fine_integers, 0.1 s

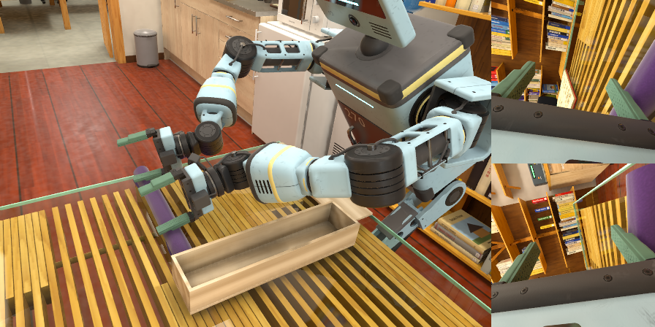R 779 -77 104, 97 -13 -23, -23 -3 -97, 107. L 759 138 103, 96 10 -24, -24 -2 -97, 107. Base. Camera 834 773 617, -34 -78 -53, -93 37 5
77943,-7688,10364,-13535,14535,-12138,10750,75928,13835,10304,-14399,12995,-10112,10747,0,0,0

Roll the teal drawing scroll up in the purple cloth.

81066,-7251,9394,-13628,14566,-12059,11000,79110,14153,9427,-14433,13065,-10088,10953,-8,6,0
